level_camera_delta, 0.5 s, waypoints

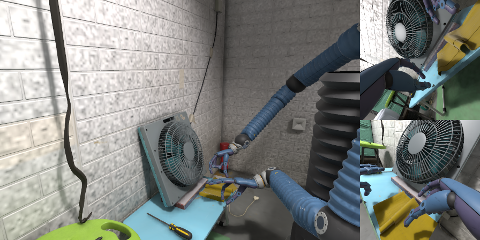R 206 563 1072, -24 81 -54, -97 -20 13, 46, tips 15 -2 143, 15 84 142, 7 35 81, -9 32 71. L 216 603 879, -58 79 -20, 81 52 -26, 64, tips 23 -41 146, 23 -69 143, 4 -169 121, -18 -160 115. Camera 915, 0 24 97, 100 1 0

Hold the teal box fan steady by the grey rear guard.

R500500500500500500499t500500500i500500500m500499500r500500500 L501512494496502498498t501497500i501497500r500500500
